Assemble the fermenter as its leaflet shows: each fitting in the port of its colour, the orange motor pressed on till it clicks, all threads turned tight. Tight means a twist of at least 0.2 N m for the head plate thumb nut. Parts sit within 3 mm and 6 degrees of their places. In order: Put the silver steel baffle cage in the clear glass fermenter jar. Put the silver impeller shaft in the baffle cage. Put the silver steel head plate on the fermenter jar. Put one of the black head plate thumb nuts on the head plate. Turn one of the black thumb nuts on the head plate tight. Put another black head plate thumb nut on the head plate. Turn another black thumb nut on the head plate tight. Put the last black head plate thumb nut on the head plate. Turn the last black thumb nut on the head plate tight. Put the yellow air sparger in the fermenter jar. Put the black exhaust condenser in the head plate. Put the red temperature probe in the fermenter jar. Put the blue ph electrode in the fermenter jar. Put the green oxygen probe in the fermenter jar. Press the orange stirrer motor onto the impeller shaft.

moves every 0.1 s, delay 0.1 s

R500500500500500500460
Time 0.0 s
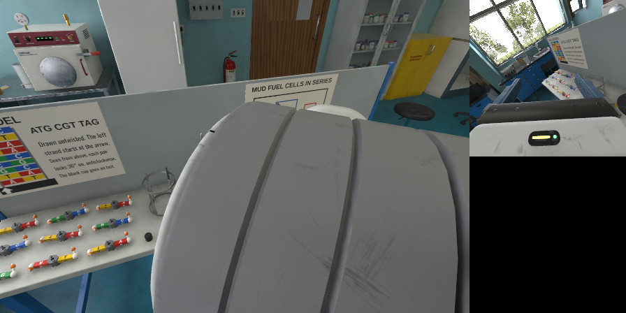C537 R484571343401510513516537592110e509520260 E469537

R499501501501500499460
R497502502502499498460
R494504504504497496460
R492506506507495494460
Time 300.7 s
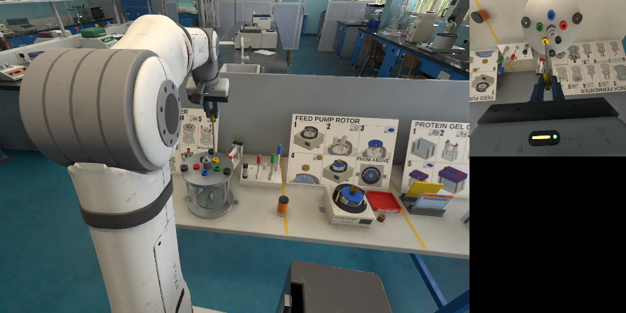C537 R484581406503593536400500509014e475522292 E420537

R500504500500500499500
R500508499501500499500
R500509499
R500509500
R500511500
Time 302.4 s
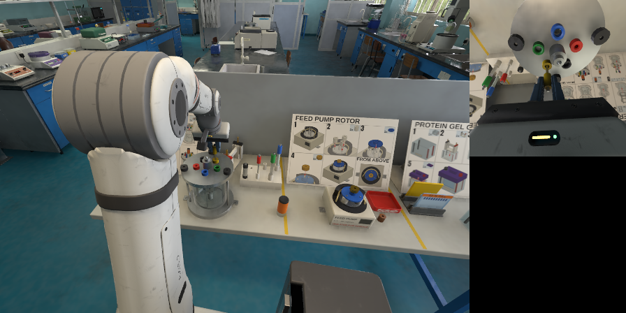C537 R484616406504593537400501508014e476524299 E420537

R501510500
R501506500500501499500
R501504500
hold
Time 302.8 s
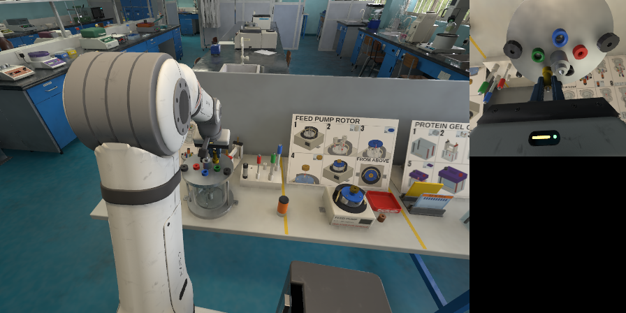C537 R484620406504593537400501509014e476524301 E420537

R501501500
hold
hold
R500500500500500500500
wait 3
R500500500500500500510
R500500500500500500508
hold
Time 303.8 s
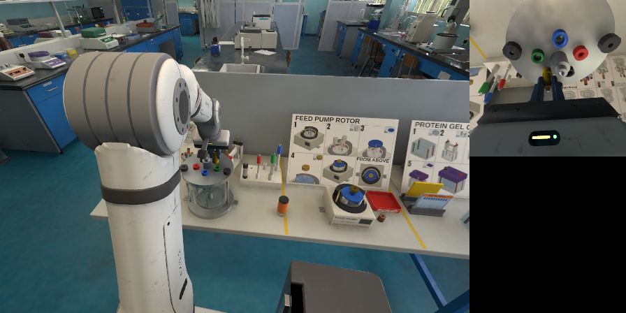C537 R484621406504593537400501509014e476524301 E420537

hold
R500496500
R500488500
R501480501
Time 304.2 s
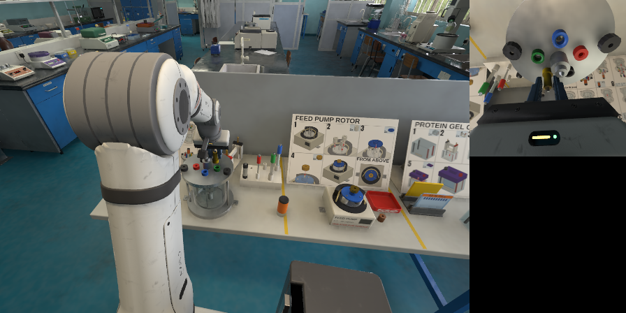C537 R484620406504593537400501509022e476524300 E420537

R504475502500499500500
R508477504499497500514
R512486507499496500500
R517498511500495500500
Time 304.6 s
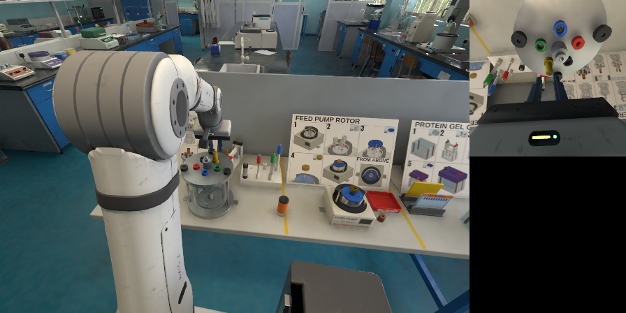C537 R486610407503593537400501506028e477523299 E420537

R524511514500493500500
R529520517500492499500
R532529519499491499500
R531532518499491500500
